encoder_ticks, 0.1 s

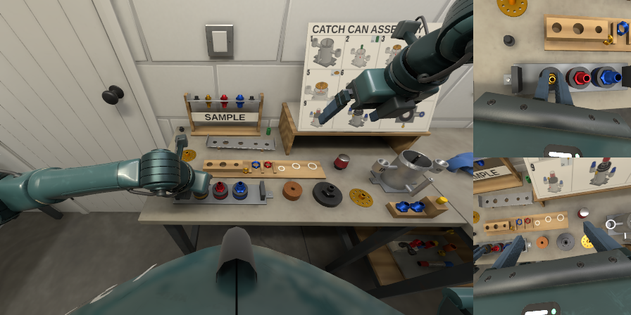R joints 104 66 -79 125 -96 88 54, 441 -249 260, 49 5 -87, 9 -100 0, 110. L joints 63 43 -79 132 -139 88 71, 407 109 59, 49 -11 -87, -23 -97 -1, 12. Torso joints 402. Base. Head 0 46. Camera 110 0 472, 70 0 -72, 0 -100 0
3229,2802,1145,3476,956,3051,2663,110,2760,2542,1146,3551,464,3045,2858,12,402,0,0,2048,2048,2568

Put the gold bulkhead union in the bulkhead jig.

3229,2802,1145,3476,956,3051,2663,110,2759,2542,1146,3551,463,3045,2858,0,402,0,0,2048,2047,2568
